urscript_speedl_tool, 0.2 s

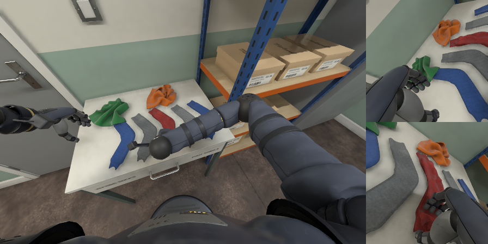R -88 540 286, -1 100 5, -2 -5 100, 46, tips 15 16 124, 21 77 126, 4 77 125, -13 77 122, -27 80 109. L -365 364 244, 0 100 0, -7 0 -100, 50, tips 15 -14 125, 21 -79 126, 3 -79 125, -13 -80 122, -28 -82 109. Base. Head -5 52. Camera 1357, 0 79 62, 100 0 0

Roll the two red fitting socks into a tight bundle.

speedl(in_tool([0.002, 0.013, 0.000, 0.00, 0.00, 0.00]), a=5) # right
rq_move(157) # right
set_thumb([0.000, 0.010, 0.000]) # right
set_index([0.000, -0.015, 0.000]) # right
set_middle([0.000, -0.013, 0.000]) # right
set_ring([0.000, -0.013, 0.000]) # right
set_little([-0.001, -0.009, 0.000]) # right
speedl(in_tool([0.000, 0.000, 0.000, 0.00, 0.00, 0.00]), a=5) # left
rq_move(122) # left
set_thumb([0.000, 0.000, 0.000]) # left
set_index([0.000, 0.000, 0.000]) # left
set_middle([0.000, 0.000, 0.000]) # left
set_ring([0.000, 0.000, 0.000]) # left
set_little([0.000, 0.000, 0.000]) # left
set_base([0.000, 0.000, 0.00])
set_head([0.00, 0.00])
